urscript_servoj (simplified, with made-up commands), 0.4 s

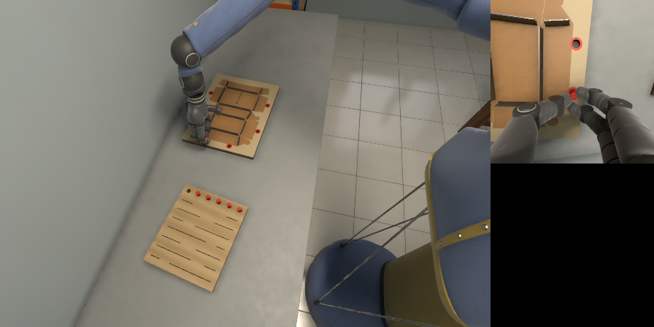R joints 87 41 -114 84 -61 7 48, 821 -317 42, -3 12 -99, 9 99 12, 0, tips 0 -12 176, 15 15 179, -15 3 175. Torso joints 819. Base. Camera 495 257 904, 14 -48 -86, -97 -22 -4
servoj([1.5228, 0.7235, -1.9877, 1.4641, -1.0601, 0.1143, 0.8412])
rq_move(255)
set_thumb([0.000, -0.012, 0.176])
set_index([0.015, 0.015, 0.179])
set_middle([-0.015, 0.003, 0.175])
set_torso([0.819])
set_base([0.000, 0.000, 0.0000])

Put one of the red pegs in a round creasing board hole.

servoj([1.5246, 0.7235, -1.9864, 1.4647, -1.0624, 0.1149, 0.8420])
rq_move(253)
set_thumb([0.000, -0.014, 0.176])
set_index([0.015, 0.017, 0.179])
set_middle([-0.015, 0.005, 0.175])
set_base([0.000, 0.000, 0.0003])
